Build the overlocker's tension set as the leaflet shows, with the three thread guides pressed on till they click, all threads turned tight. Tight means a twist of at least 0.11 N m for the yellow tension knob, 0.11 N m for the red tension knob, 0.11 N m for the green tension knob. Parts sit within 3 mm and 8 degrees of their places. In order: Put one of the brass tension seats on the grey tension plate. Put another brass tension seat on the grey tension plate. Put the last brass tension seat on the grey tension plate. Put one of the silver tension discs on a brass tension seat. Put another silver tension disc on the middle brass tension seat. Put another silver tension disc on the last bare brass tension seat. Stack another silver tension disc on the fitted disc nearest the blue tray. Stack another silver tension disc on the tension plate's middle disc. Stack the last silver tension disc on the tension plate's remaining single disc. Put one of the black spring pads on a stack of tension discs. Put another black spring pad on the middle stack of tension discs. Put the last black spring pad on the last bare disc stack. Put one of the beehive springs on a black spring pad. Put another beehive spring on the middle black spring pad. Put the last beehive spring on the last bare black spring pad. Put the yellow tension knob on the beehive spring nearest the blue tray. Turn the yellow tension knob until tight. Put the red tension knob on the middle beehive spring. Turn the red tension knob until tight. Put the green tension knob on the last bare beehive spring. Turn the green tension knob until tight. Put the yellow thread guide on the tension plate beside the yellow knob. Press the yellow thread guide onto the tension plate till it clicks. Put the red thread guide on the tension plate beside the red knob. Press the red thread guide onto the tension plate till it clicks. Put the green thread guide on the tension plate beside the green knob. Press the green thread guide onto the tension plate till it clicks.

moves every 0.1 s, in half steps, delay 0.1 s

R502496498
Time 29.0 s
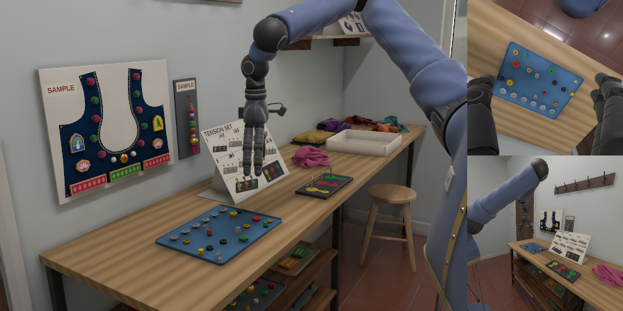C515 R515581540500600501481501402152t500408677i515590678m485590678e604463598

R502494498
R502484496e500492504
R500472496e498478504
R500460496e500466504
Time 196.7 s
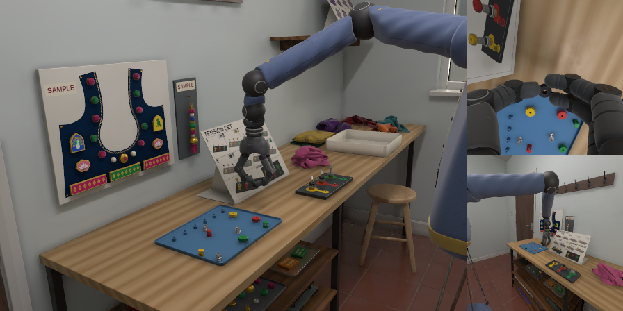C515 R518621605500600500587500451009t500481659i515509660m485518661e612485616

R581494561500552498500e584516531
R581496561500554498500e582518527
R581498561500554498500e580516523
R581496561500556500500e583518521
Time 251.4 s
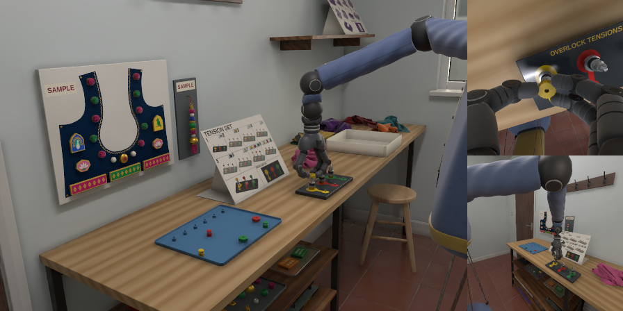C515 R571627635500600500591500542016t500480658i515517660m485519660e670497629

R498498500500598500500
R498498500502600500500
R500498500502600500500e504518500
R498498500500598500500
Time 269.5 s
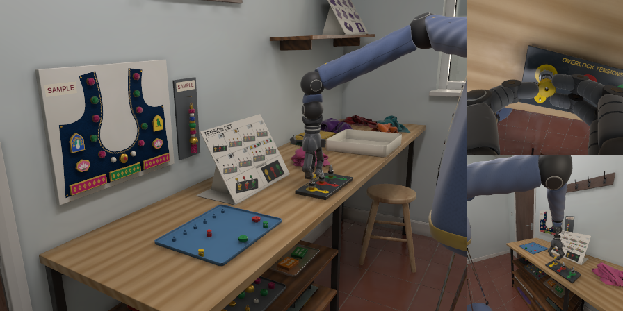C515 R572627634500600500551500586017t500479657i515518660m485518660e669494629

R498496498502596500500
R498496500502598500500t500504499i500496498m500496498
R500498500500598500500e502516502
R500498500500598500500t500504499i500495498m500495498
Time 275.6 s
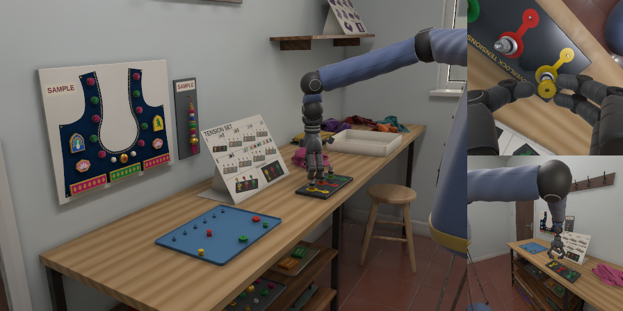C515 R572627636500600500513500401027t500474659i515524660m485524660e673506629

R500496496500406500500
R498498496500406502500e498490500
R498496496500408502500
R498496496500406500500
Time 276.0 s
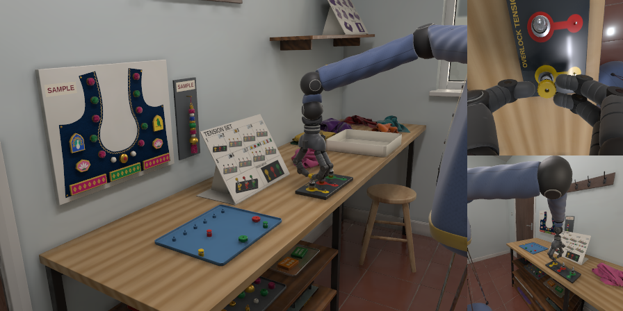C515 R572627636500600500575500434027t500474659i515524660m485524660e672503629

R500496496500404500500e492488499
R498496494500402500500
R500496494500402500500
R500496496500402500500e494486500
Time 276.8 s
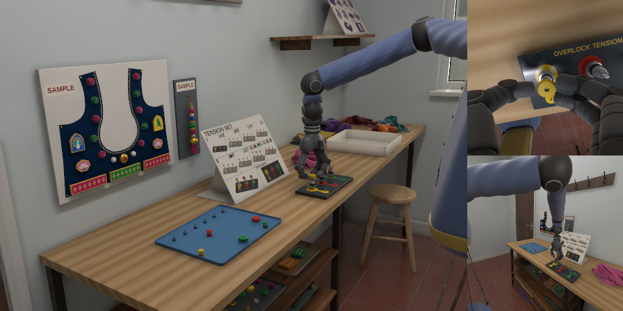C515 R572627635500600500573500569027t500474659i515524660m485524660e670497629

R500494496500424500500
R500496496500464500500
hold
hold
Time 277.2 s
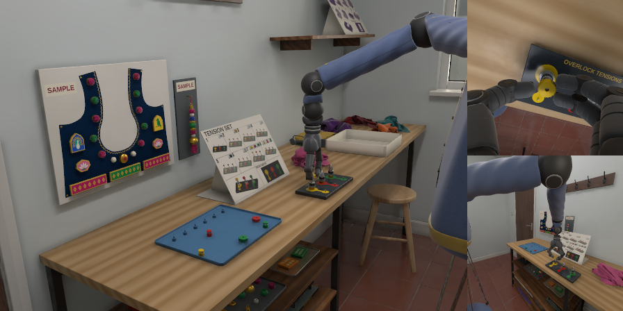C515 R572627634500600500536500593027t500474659i515524660m485524660e669493628

Rt500505500i500496500m500496500
Rt500506500i500495500m500495500
Ri500495500m500495500
Rt500503500i500495500m500495500
Rt500500499i500498499m500498499
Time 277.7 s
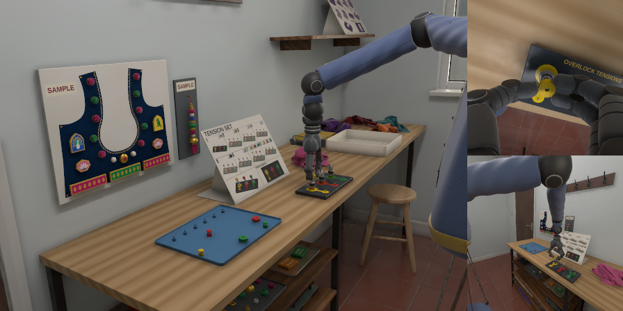C515 R572627634500600500536500593019t500479659i515520660m485520660e669494628

Rt500505496i500495497m500495497
Rt500510494i500491495m500492495
Rt500511493i500490495m500491495
R500494498500506500500t500512494i500489495m500490496
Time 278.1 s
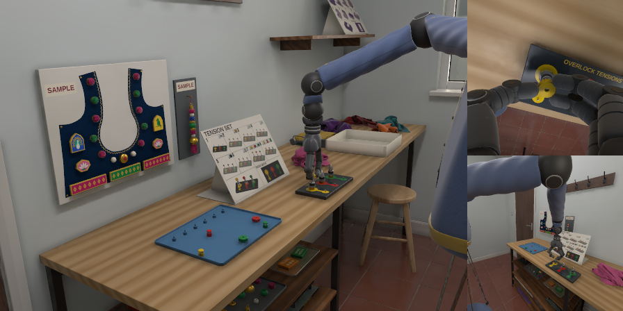C515 R572627634500600500536500593015t500480657i515518659m485517659e669494628

R500494498500540500500
R498494498502576500500
R498496498502592500500e502516502
R498496500500594500500
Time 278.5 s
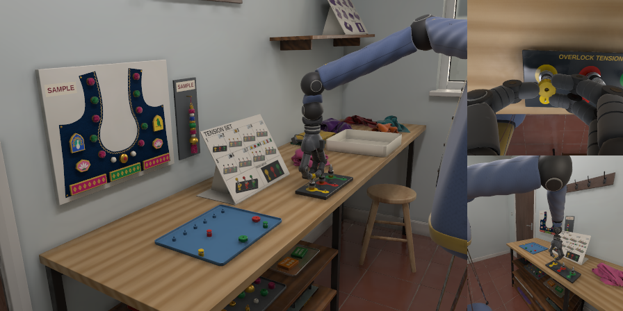C515 R572627634500600500569500572014t500480657i515518660m485517659e670496629

R500496500500594500500
R500496500500594500500
R500496500500594500500e502512500
R502496500502594500500
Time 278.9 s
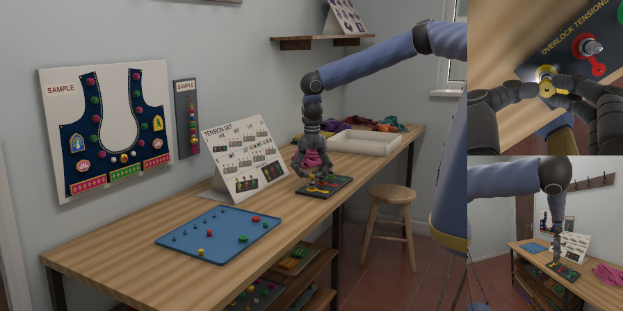C515 R572627635500600499600500509014t500480658i515518660m485517659e671499629

R502496500502594498500
R502496500500596498500
R502496500500596500500e504516502
R504496500500594500500
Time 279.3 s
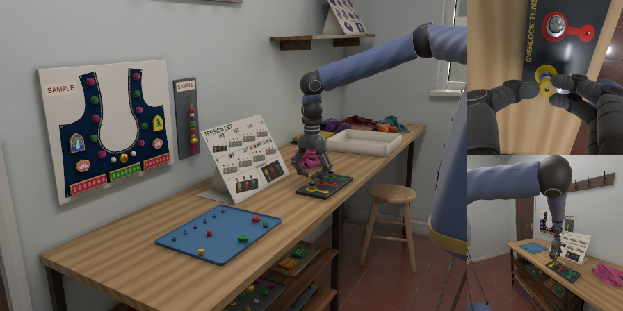C515 R572627635500600500580500441014t500480658i515518660m485517659e672502629

R504496500500594500500
R504496500500594500500e504516498
R504496498500594500500
R504496498500594500500
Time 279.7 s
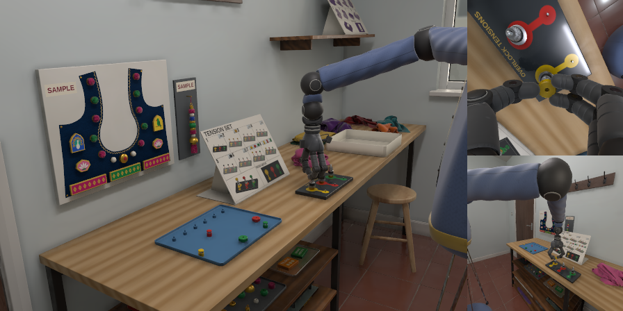C515 R572627636500600500522500402014t500481657i515517660m485517660e673505629

R504498498500594500500e502512500
R504496498500594500500
R504496496500594500500
R504498496500596500500
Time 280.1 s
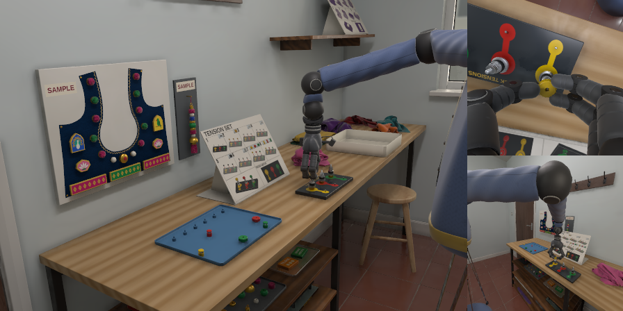C515 R573627636500600500452500412014t500481657i515518660m485517660e675507629

R504498496500596500500t500510495m500489494
R504496496500594500500e502508502
R504498496498594500500
R502498496498594500500
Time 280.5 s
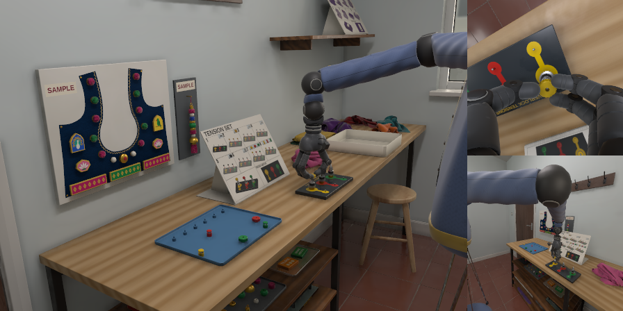C515 R573627635500600501406500466014t500481657i515518660m485518660e676510629

R502496496500594500500e502512500
R502498496500596500500
R500498496500596500500e500510500
R500498496500578500500
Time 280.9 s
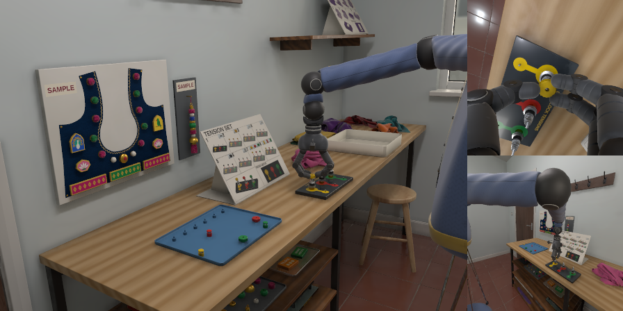C515 R573627635500600500407500536014t500481657i515517660m485518660e676513629

R502498498500540500500
hold
hold
R502498500500520502500e502486500
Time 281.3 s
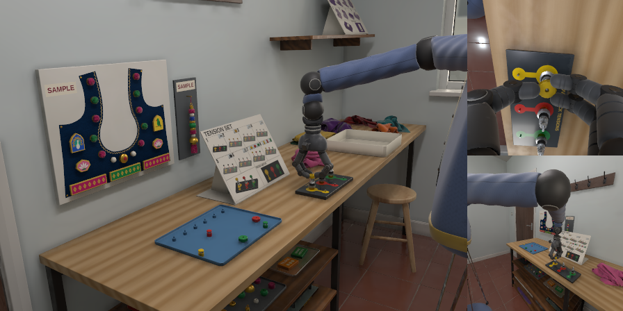C515 R573627635501600500419501559014t500481657i515516660m485519660e675513629

R502498500502538502500e500482502
R502498500502528502500
hold
hold
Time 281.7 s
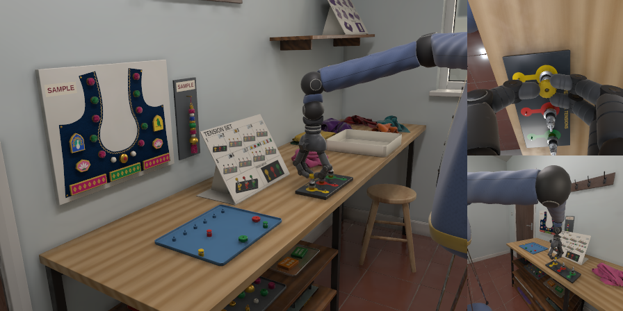C515 R573627635500600500431500572013t500481657i515516660m485518660e675511629

Rt500507497i500493496m500490495
Rt500502499i500498499m500497499
Rt500499500i500501500m500501500
Rt500498500i500502500m500502500
R504498498t500497500i500503500m500503500
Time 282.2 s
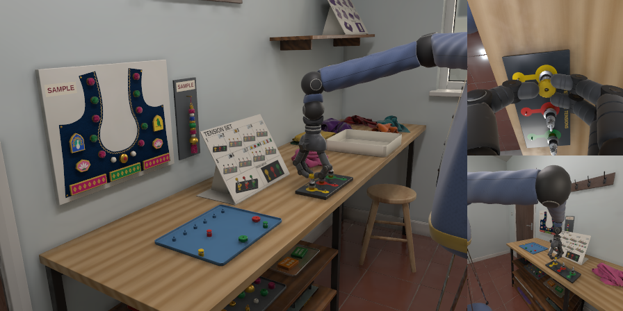C515 R573627635500600500431500572016t500480657i515518660m485519660e675511629

Rt500496500i500504500m500504500
Rt500495501i500506500m500504500
Rt500497501i500505500
Rt500499501i500504500
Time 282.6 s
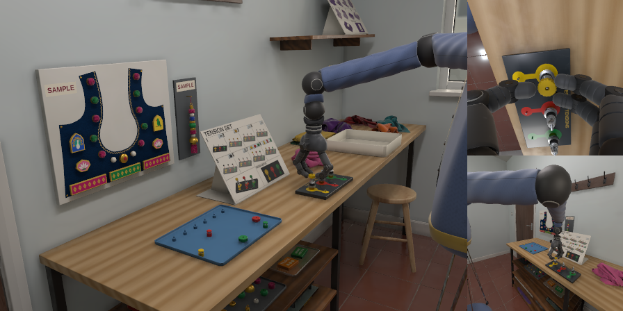C515 R573627635500600500431499573026t500475658i515523660m485523660e676511629

Ri500501500
R498494496i500499500
R498482498
R498470496
R497462492
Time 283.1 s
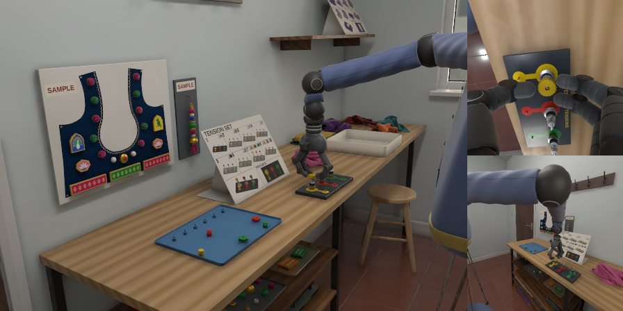C515 R573626635500600500431499572027t500475658i515525660m485524660e676510629

R491460485500496498500e480432500
R476466472500494498500e460426499
R461472457500490500500
R453484440500486500500e452490500
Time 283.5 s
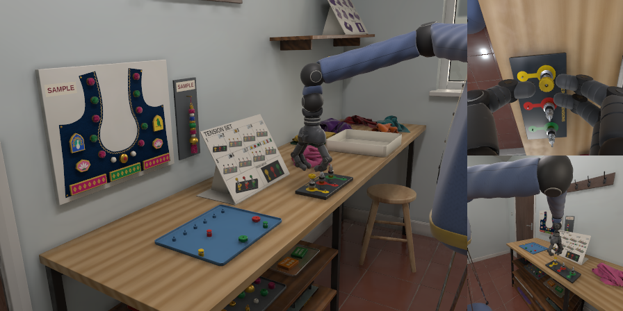C515 R570618632500600500429499571027t500475658i515524660m485524660e672500629

R441486433500482500500e432470498
R436494425498478498500e416466495
R432494420500476500500e420484493
R432494422500474500500e426498494
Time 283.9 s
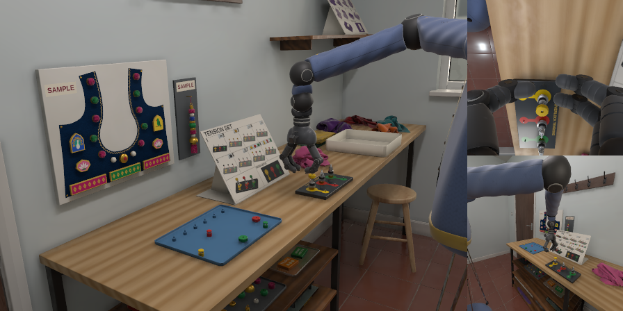C515 R558617618500600500420500561027t500475658i515524660m485524660e658494628

R434498422498474500500e419498489
R432498422498472500500
R432498420500472502500
R434500420500474502500
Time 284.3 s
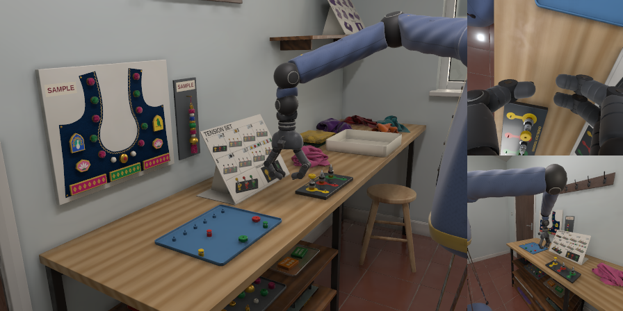C515 R543616601501600500410501543027t500475658i515524660m485524660e639492626

R434504422500474500500e417502479
R434510422500474500500e410502473
R434516424500476500500e416512473
R441528431500480502500e426522474
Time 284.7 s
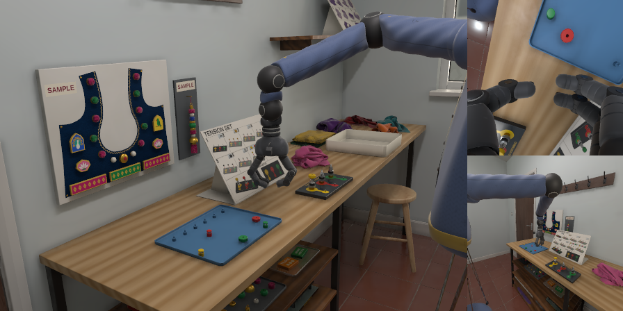C515 R528618584501600500403500524027t500475658i515524660m485524660e620492621

R451536442500482502500e434522475
R467542457500486502500
R478542472500492502500
R491536485500494502500
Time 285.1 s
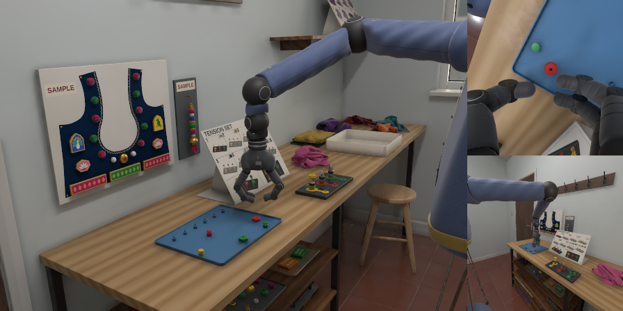C515 R517626572500600500401500510027t500475658i515524660m485524660e605497615

R497526494
R500512498
R500500498500500500500
hold
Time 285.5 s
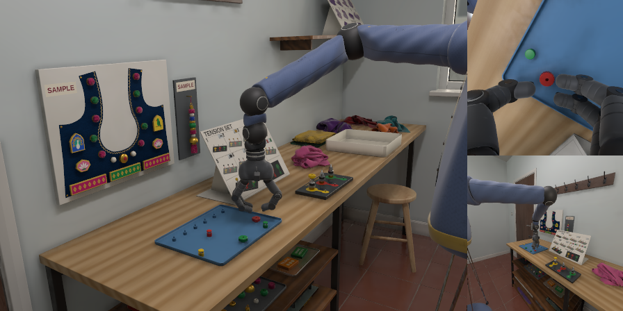C515 R515632570500600500400500508027t500475658i515524660m485524660e602501614

hold
R500518496
R500538496
R500540498
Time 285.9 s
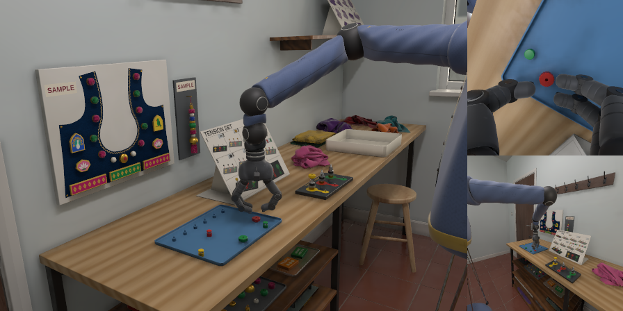C515 R515634570500600500400500508027t500475658i515524660m485524660e602502614

R500530500e494520498
R502516498e498510500
hold
R500496496
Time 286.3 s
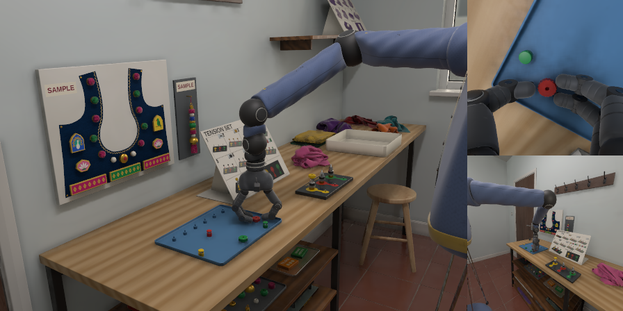C515 R515641570500600500400500508027t500475658i515524660m485524660e601506613

hold
Rt500504500i500496500m500496500
Rt500505500i500495500m500495500
Ri500495500m500495500
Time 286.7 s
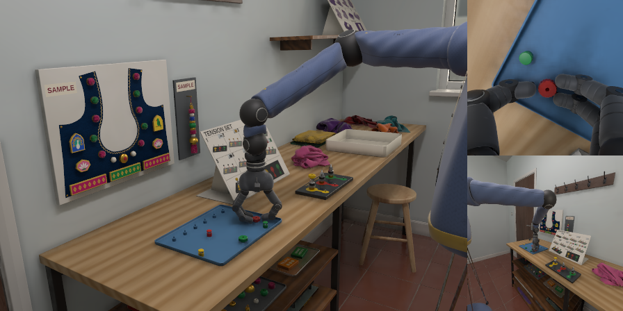C515 R515641570500600500400500508023t500477658i515522660m485522660e601506613

Rt500503500i500495500m500495500
Rt500498500i500500499m500498500
Rt500500499i500499499m500499499
R500498498t500502498i500498499m500499499
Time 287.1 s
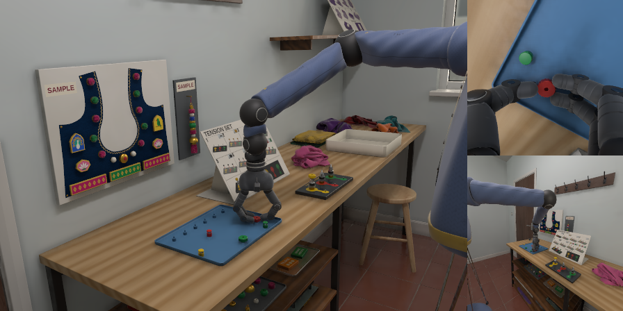C515 R515641570500600500400500508019t500478659i515519660m485519660e601506613

Rt500504498i500497499m500498499
R500496498t500502499i500498499m500499499
R500486498t500503499i500497499m500497499
R500474498500498500500
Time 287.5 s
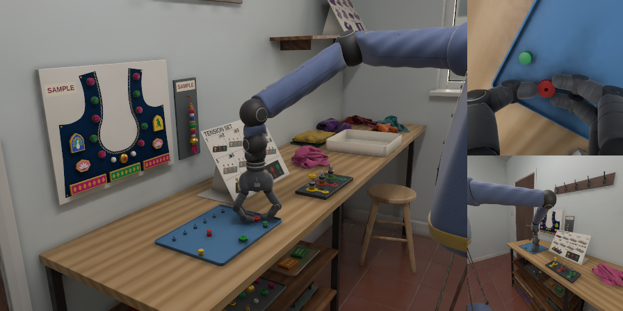C515 R515641570500600500400500508017t500479658i515519660m485518660e601506613

R502460498500492500500
R504450500500484500500t500504499
R513440511500468500500e516454503
R524438524500450498500i500497499
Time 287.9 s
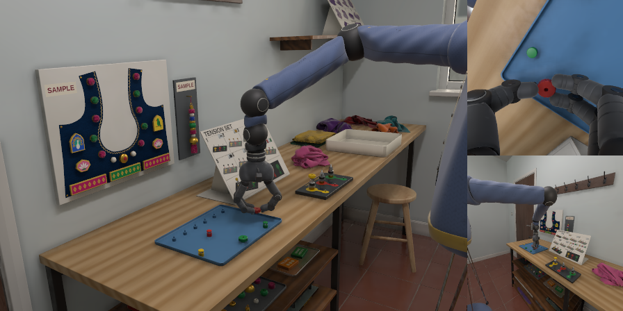C515 R516632571500600500400500498017t500479658i515518660m485518660e603502614

R537444543500432500500i500496499m500497499
R550458556500420500500t500504498m500496499e559454519
R553472561500416498500e561460519
R550482556500416498500t500505498e551470514
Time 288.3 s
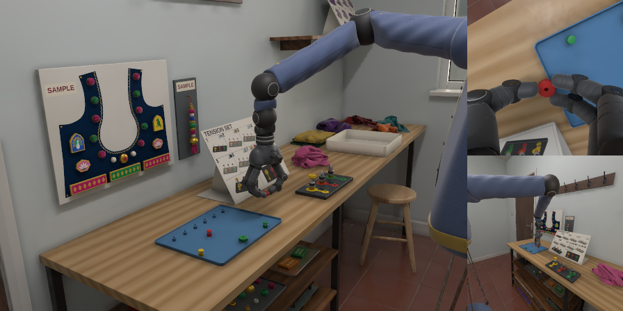C515 R523623580499600500411499454016t500479658i515518660m485518660e613490617

R546490554500416500500e549476512
R544494552500414500500e549478512
R546496550500416498500e543482510
R546496548502416498500e538482507
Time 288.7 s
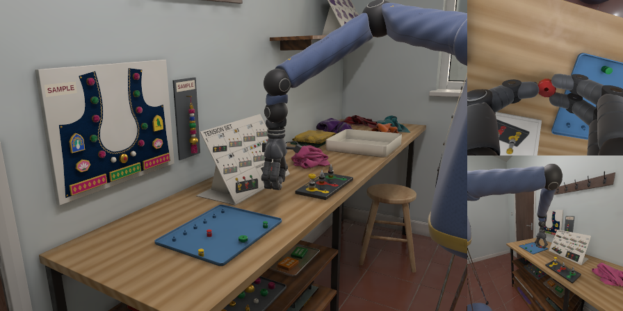C515 R535620594500600500464499407016t500479658i515518660m485517660e625483620

R544496546502416500500e542482507
R542496546500416500500e538482505
R540498545500416498500e536484505
R540496545500416500500e534482503
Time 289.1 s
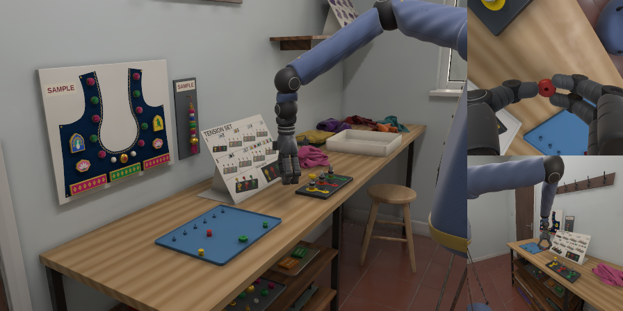C515 R545620605500600500527500404016t500479658i515518660m485517660e635478622

R540496547500416500500e536480503
R542496546502416500500e530482500
R542496546502414500500e532484501
R542496548500414500500e532486501
